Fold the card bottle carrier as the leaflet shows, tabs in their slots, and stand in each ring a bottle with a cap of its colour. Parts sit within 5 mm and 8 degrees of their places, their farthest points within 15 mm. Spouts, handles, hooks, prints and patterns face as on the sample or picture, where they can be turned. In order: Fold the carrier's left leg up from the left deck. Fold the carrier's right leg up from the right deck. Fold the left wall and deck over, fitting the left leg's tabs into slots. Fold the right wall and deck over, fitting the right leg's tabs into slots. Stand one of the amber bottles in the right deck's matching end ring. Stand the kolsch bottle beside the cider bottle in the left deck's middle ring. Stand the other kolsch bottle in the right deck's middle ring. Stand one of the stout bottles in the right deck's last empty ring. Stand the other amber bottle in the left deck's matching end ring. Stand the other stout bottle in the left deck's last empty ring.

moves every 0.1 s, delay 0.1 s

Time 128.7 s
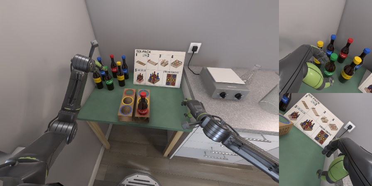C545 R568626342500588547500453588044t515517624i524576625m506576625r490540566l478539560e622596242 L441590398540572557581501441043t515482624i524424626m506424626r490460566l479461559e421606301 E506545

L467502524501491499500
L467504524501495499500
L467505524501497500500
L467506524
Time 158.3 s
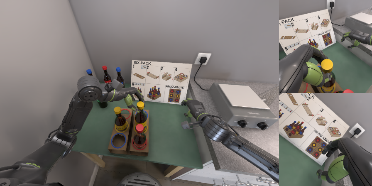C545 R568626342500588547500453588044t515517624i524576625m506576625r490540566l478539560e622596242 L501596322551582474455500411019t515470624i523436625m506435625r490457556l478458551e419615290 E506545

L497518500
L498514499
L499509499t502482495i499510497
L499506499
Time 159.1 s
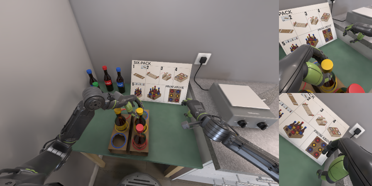C545 R568626342500588547500453588044t515517624i524576625m506576625r490540566l478539560e622596243 L500607322552582474455500411019t515470624i524436625m506435625r490457556l478458551e416619282 E506545

L499499499500500501500t500501500i500499500m500499500
Lt499503500i500497500m500497500
Lt500505500i500495500m500495500
Lt500511500i500489500m500489500r500502504l501502503
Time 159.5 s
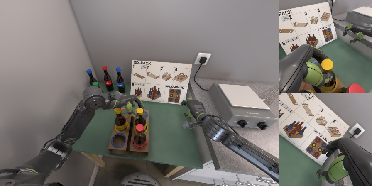C545 R568626342500588547500453588044t515517624i524576625m506576625r490540566l478539560e622596243 L500607322551582474455500411024t515472625i524434625m506433625r490457556l478458551e416619282 E506545

Lt500509500m500492500r500501504l500501503
Li500495500m500496500r500502507l500501504
Ll500501502
Li500501500r500500504l501502504
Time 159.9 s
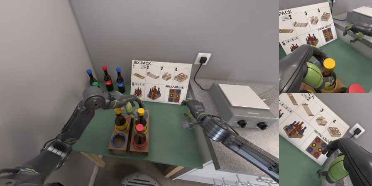C545 R568626342500588547500453588044t515517624i524576625m506576625r490540566l478539560e622596243 L500607322551582474455500411043t515482625i524424625m506424625r490460563l478460555e416619282 E506545

Lr500500502l501501504
Lr500500502l501501503
Lr500500502
Ll500500501
Lr500500501
L499498499
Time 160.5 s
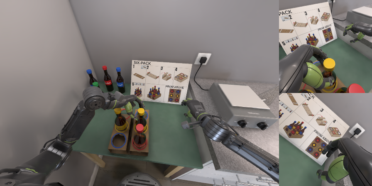C545 R568626342500588547500453588044t515517624i524576625m506576625r490540566l478539560e622596243 L500607322551582474455500411043t515482625i524425625m506424625r490459566l479461559e416619282 E506545

hold
hold
hold
L498492500
L496482501i500499500m500499500
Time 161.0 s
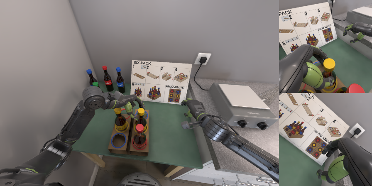C545 R568626342500588547500453588044t515517624i524576625m506576625r490540566l478539560e622596243 L500606322551582474455500411043t515482625i524425625m506424625r490460566l478461560e416619283 E506545

L494473502
L492468505500499500500e505486522
L487473517500497501500e503485521
L484482529500496501500
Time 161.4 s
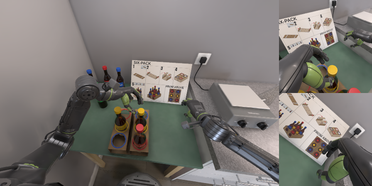C545 R568626342500588547500453588044t515517624i524576625m506576625r490540566l478539560e622596243 L497595325551582475456500410044t515482625i524424625m506424625r490460566l478461560e417614290 E506545

L484490532501495501500
L486495529501495502500
L488497526501495502500
L488498525501496502500
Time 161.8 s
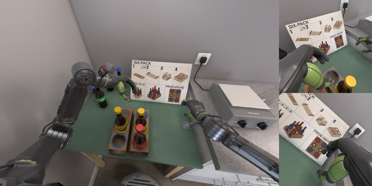C545 R568626342500588547500453588044t515517624i524576625m506576625r490540566l478539560e622596242 L491591340550584480463499407044t515482625i524424625m506424625r490460566l478461560e416608296 E506545

L488498526501496502500
L488497526501495502500
L488498526501495502500
L488498526501495501500
